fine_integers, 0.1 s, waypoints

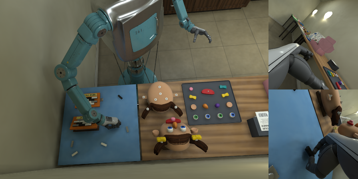R 382 -481 8, 34 -21 -92, 43 90 -4, 2, tips 18 34 106, 18 58 108, 6 44 67. L 302 410 79, 77 -63 0, -63 -77 2, 96, tips 15 12 123, 21 -106 124, 4 -106 125. Base. Camera 648 -445 1114, -33 20 -92, 63 77 -6
38184,-48098,811,5948,26780,-1870,178,1804,3395,10606,1837,5777,10768,648,4369,6670,30185,41032,7861,18291,-6330,18085,9600,1514,1192,12311,2122,-10562,12426,406,-10615,12531,0,0,0

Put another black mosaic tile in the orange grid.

34542,-47047,2016,8407,26297,-3349,0,1802,3795,10408,1941,5368,10577,649,4469,6498,30173,41037,7865,18291,-6331,18086,9600,1513,1192,12312,2123,-10561,12426,406,-10614,12531,-6,-7,0
